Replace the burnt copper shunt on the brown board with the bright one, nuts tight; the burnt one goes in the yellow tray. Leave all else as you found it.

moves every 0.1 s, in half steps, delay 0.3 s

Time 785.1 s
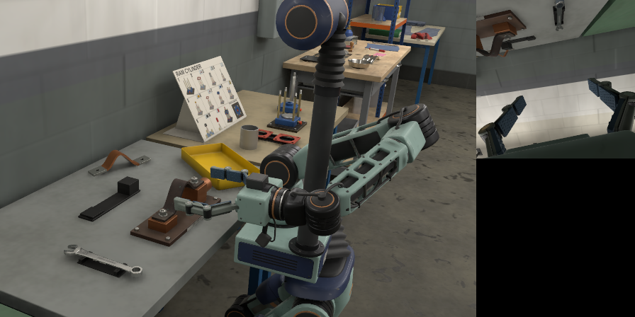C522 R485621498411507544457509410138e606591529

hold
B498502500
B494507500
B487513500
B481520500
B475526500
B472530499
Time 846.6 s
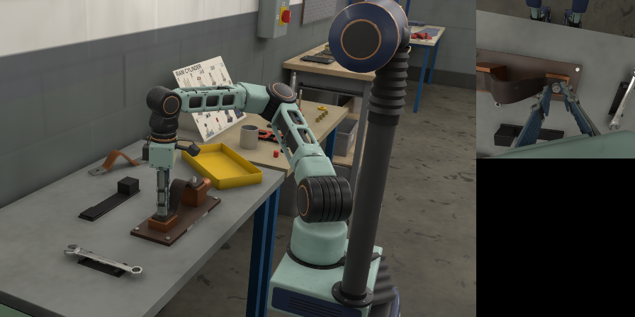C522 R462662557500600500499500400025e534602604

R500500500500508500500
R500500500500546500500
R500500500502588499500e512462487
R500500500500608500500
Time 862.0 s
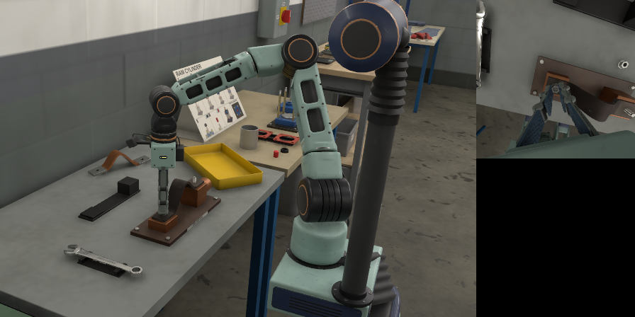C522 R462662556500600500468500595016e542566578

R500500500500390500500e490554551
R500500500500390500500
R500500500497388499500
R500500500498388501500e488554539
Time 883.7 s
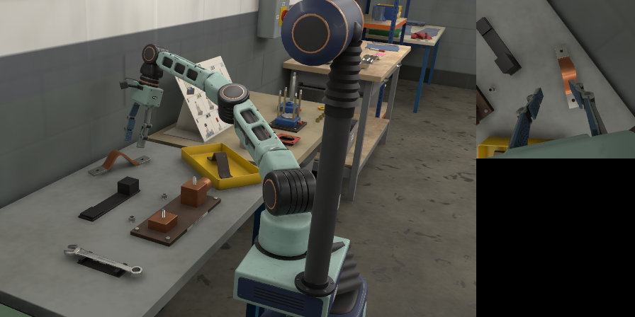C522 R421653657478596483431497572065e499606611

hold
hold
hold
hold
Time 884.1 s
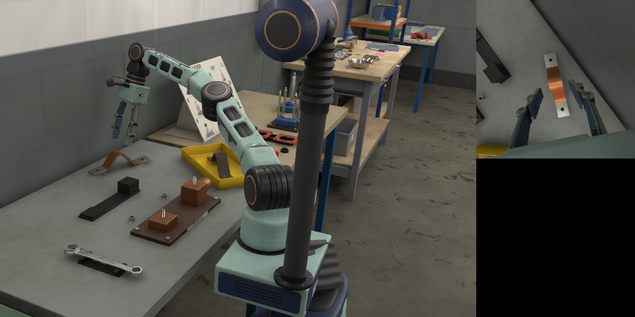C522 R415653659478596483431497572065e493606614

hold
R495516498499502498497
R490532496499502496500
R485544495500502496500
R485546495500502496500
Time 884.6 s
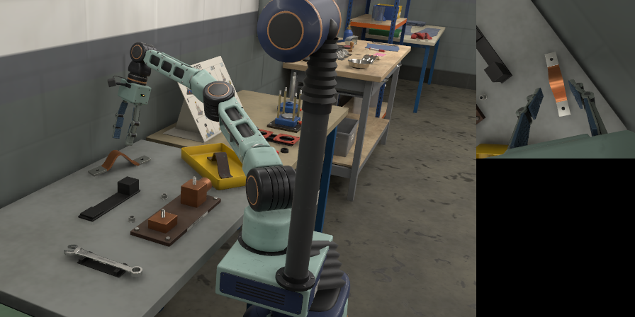C522 R415653659478596483431497572065e494606614

R489544494
R491536495
R499520496
hold
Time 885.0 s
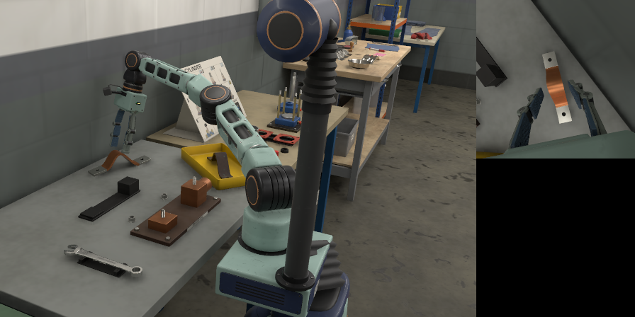C522 R413661658481597483432499573062e491609614

hold
hold
R498500501500500500460
R500500500500500500460
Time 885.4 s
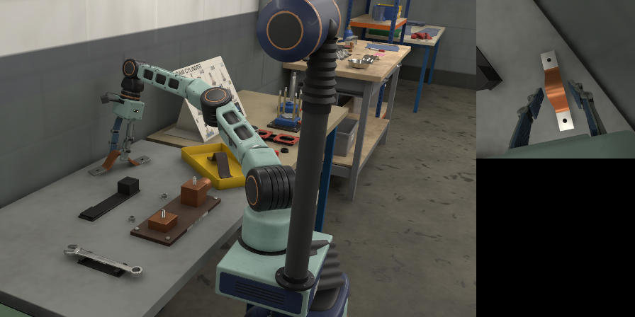C522 R412666657481597483432499574062e492611615

R500500500500500500460
hold
hold
R499502498500500500460
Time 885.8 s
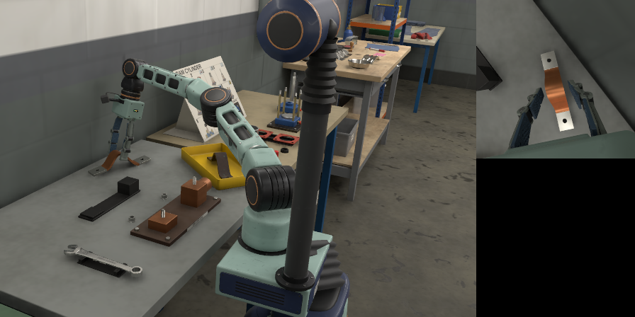C522 R412666657481597483432499574062e492611615

R500500500500500500460
R500500500500500500490
R500500500500500500490
R500500500500500500490
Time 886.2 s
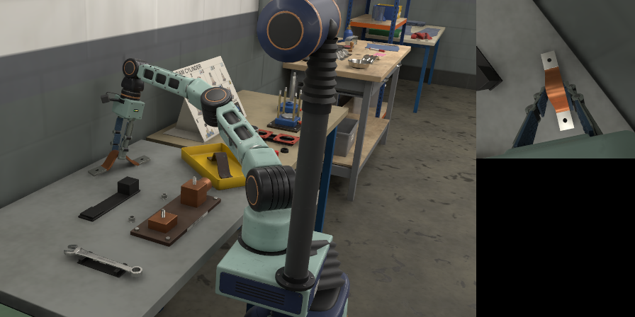C522 R412666657481597483432499574038e492611615

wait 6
R502500499
hold
hold
R502486499
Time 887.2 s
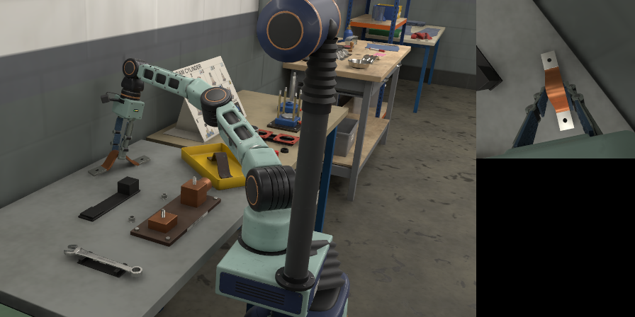C522 R412666657481597483432499574038e492611615

R502468499498500501500
R500442500494500507500
R500428500490500513500
R503434501488500513500
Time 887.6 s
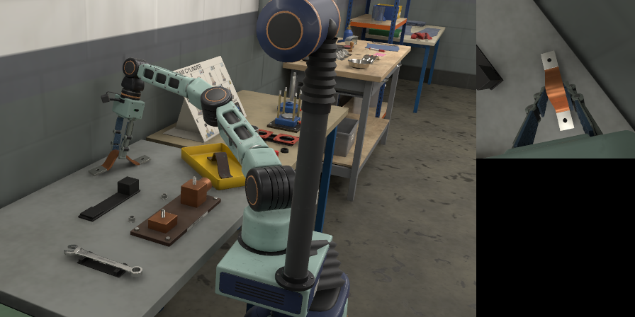C522 R412665657481597483432500574038e493610615

R502452499491500510500
R500476500
hold
R502496499
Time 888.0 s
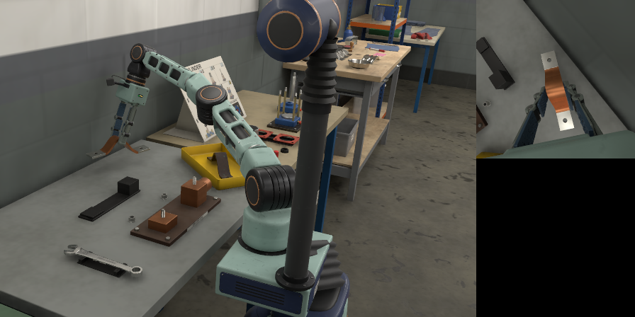C522 R412652657473593476432500574038e489609612

R502496499
R502494499500502500500
R504494490499512496500
R509494479499522492500
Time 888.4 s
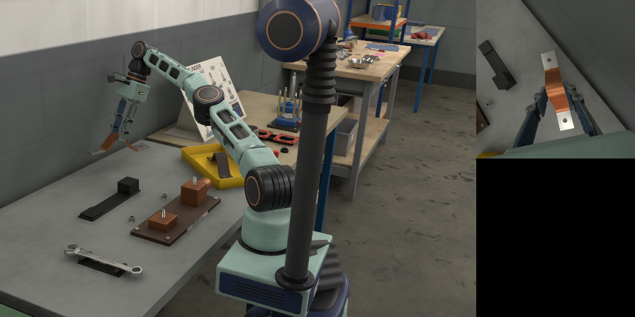C522 R412650657473593475432500574038e487609611

R514494471500530489500e569470522
R515494466499534487500
R516496465499534487500
R516494465499534487500
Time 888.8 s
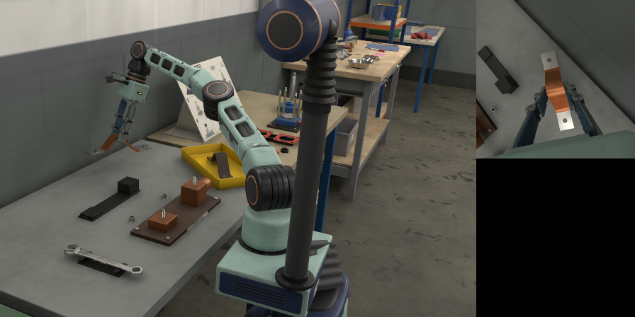C522 R413650655474594478441503581038e493605613

R516494465499536487500
R515494466499536487500
R515492466500536489500
R515492466502536488500
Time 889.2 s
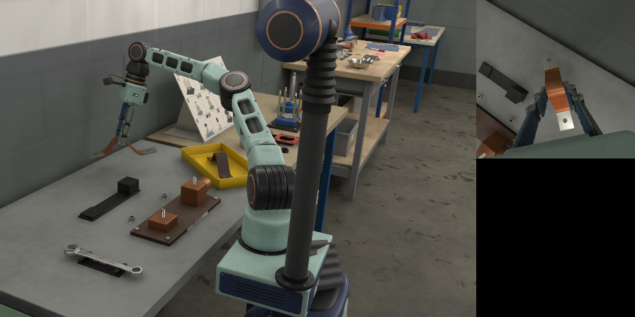C522 R416650646479597486469507595038e507596614

R516492465503536490500
R514492464503536490500e514468481
R515492466503536490500
R513492467501536493500
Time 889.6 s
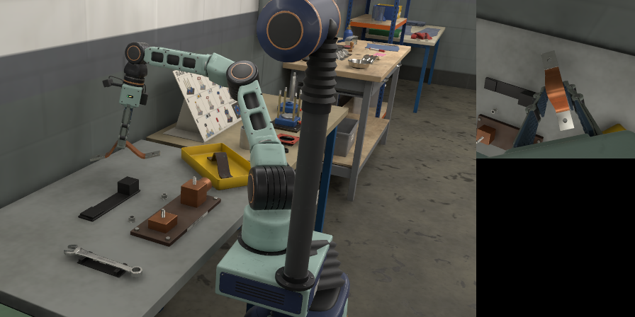C522 R419649640483598492493507599038e510590611

R515492466503536492500
R515488466503536492500
R513488467504536494500
R515490466504536494500
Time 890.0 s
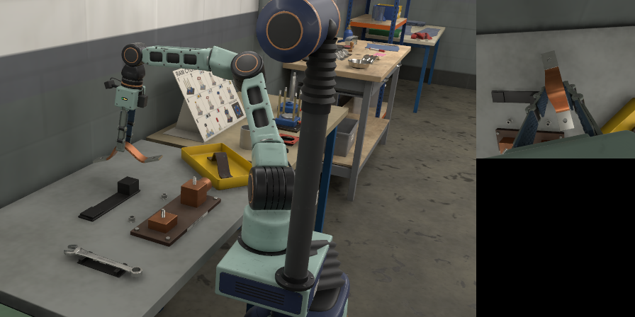C522 R422649632487599498522505598038e513582607

R515490468506536493500
R515488466507536495500e498470468
R514488464507536495500
R515488466505536496500
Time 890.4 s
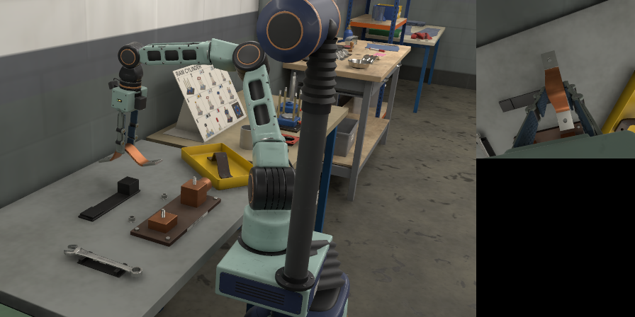C522 R425648625492600505548500588038e514574599

R513488467506536498500
R513490467507538497500
R515490466508538499500
R515490466508536499500
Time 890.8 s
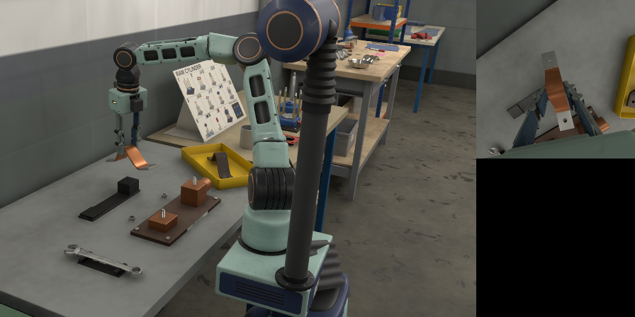C522 R428646617497599512573494568038e514565589

R516490465508536499500e497478465
R513492467508536499500e496482467
R513492467511536500500e496482463
R515492466511534500500
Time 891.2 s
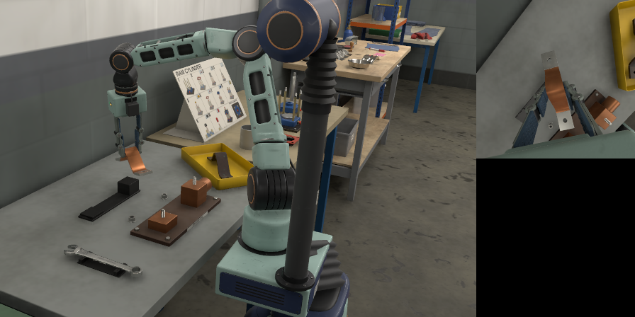C522 R430645611501598518587490548038e514561582

R515492466512534502500
R515494466510536503500
R514494464510536504500
R512494465512536504500
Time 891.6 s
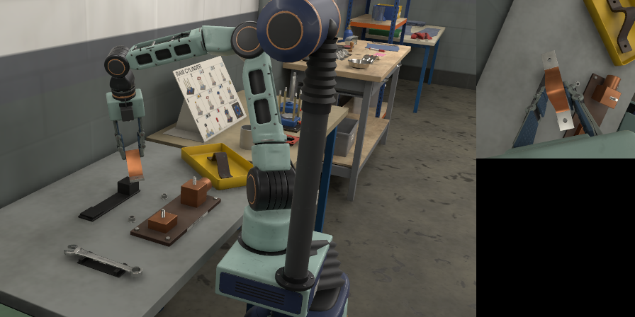C522 R433644604507597525597488522038e513557574

R515494466512534504500
R513494467512534504500
R515494466513534506500
R514496464513534506500
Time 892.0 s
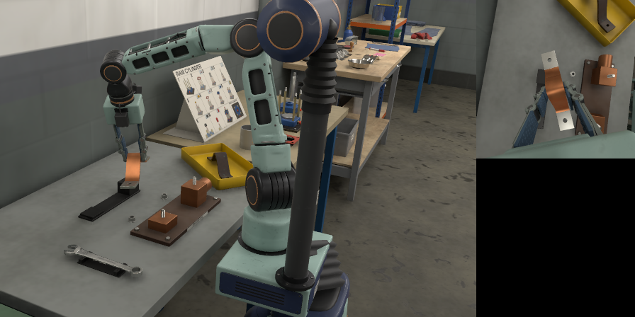C522 R436643595512594532599491490038e512553564

R513496469513530506500
R509496475510526504500
R505496485505514502500e497500499
R502496495501504502500e501500504
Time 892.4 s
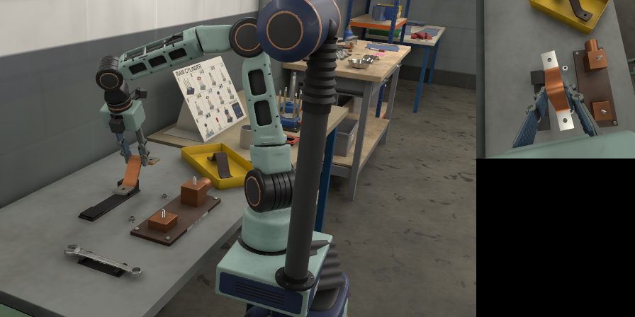C522 R439643589516592537595497468038e511552559

hold
hold
R499498498502500499500 B498500500
B490500500
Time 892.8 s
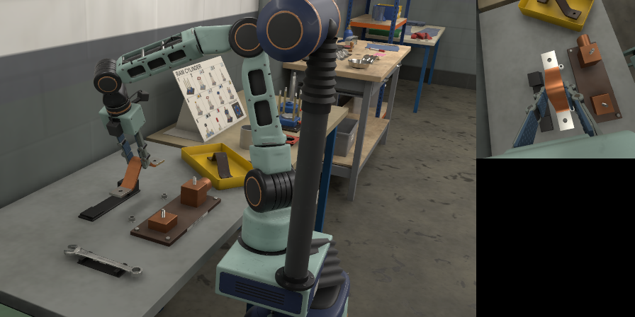C522 R440643586517591538591500459038e511552558

R502496499 B477500500
B462500501
B451500501
B446500501
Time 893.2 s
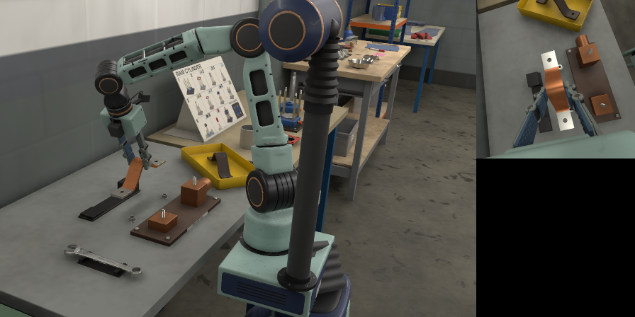C522 R443643585518590539591499459038e515552557

B448500500
B459500500
B472500500
B489500500
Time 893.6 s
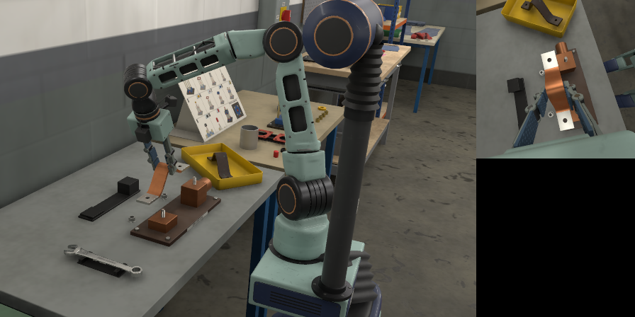C522 R465643577517590539591500459038e535552549

hold
hold
hold
hold
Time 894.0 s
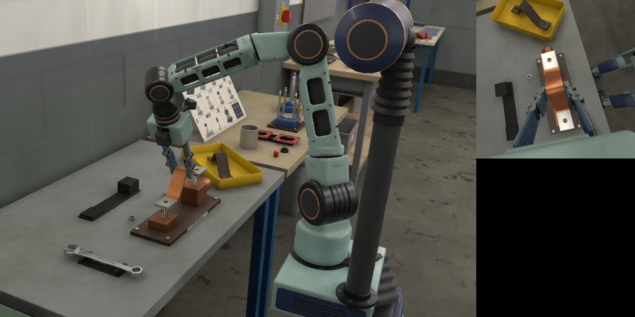C522 R471643574517590539591500459038e542552546

hold
R500504500
R498510501500502500500
R498514501
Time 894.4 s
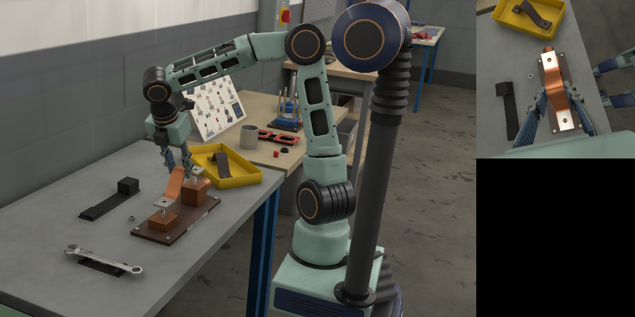C522 R471643574517590539591500459038e542552546

R498512501
R500508500
R500502500
hold
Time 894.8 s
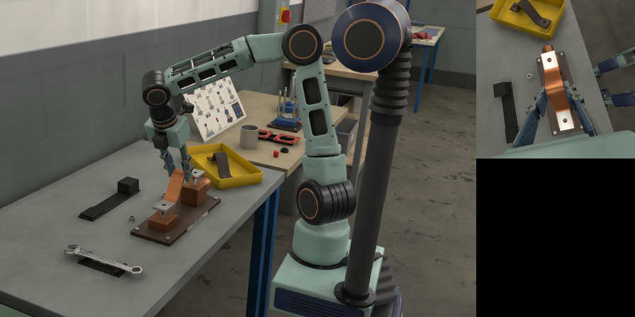C522 R471646575518590539591500459038e541552548

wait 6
R498498501
R497500503
R497504503
R498508501
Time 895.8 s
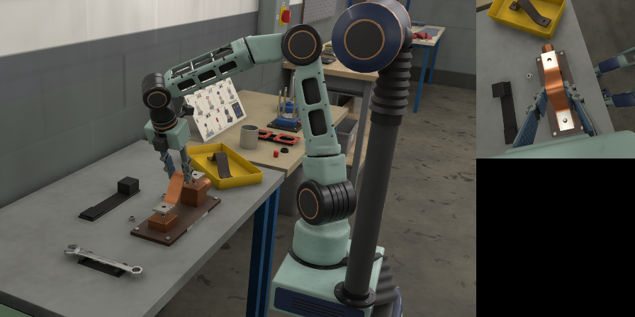C522 R471647575518591539591500459038e540553548

R500516500
R500518500
R500520500
R500518500
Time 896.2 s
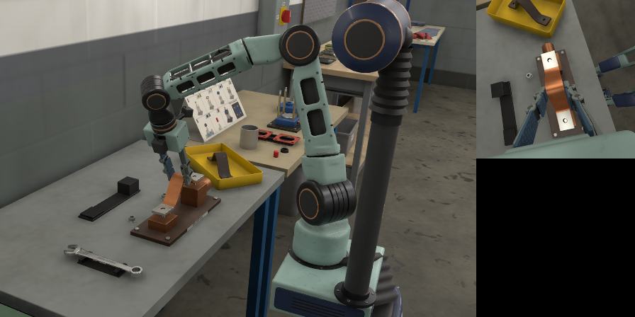C522 R470650575518591538591500458038e539553550

R500510500
hold
hold
R501506502500500500517
